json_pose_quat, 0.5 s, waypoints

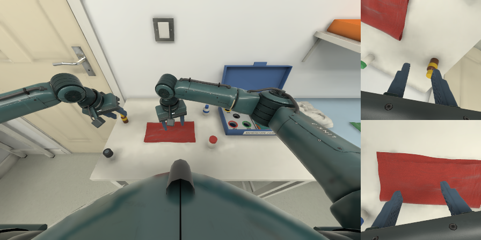R 457 30 71, 8 -6 -100, -30 95 -8, 67. L 474 262 120, 41 -17 -90, -15 96 -24, 38. Base. Head 0 48. Camera 108 0 492, 67 0 -74, 0 -100 0
{"right": {"position": [0.457, 0.030, 0.071], "rotation": [0.034, -0.151, 0.987, -0.035], "gripper": 0.067}, "left": {"position": [0.474, 0.262, 0.120], "rotation": [0.202, -0.097, 0.969, -0.106], "gripper": 0.038}, "base": [0.000, 0.000, 0.000], "head": [0.000, 0.838]}

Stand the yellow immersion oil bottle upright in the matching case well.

{"right": {"position": [0.467, 0.050, 0.050], "rotation": [-0.004, -0.016, 1.000, 0.003], "gripper": 0.070}, "left": {"position": [0.501, 0.288, 0.116], "rotation": [0.215, 0.051, 0.974, -0.049], "gripper": 0.041}, "head": [-0.002, 0.836]}
